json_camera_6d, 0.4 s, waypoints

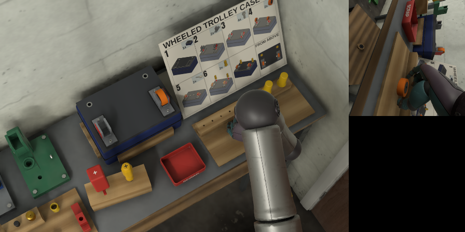R 221 30 1683, 4 -34 94, -100 -4 3, 41, tips 15 8 124, 15 86 126, 7 44 74, -10 40 66, -21 39 59. Base. Camera 2330, -1 -42 -91
{"arm": {"position": [0.221, 0.030, 1.683], "rotation": [-0.030, 0.939, 0.342, -0.999, -0.043, 0.032], "gripper": 0.041, "thumb": [0.015, 0.008, 0.124], "index": [0.015, 0.086, 0.126], "middle": [0.007, 0.044, 0.074], "ring": [-0.010, 0.040, 0.066], "little": [-0.021, 0.039, 0.059]}, "base": [0.000, 0.000, 0.000]}

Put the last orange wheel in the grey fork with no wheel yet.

{"arm": {"position": [0.220, 0.032, 1.688], "rotation": [-0.029, 0.939, 0.343, -0.999, -0.043, 0.032], "gripper": 0.038, "thumb": [0.015, 0.013, 0.124], "index": [0.015, 0.082, 0.126], "middle": [0.007, 0.044, 0.074], "ring": [-0.010, 0.040, 0.066], "little": [-0.022, 0.039, 0.059]}, "base": [0.000, 0.000, 0.000]}
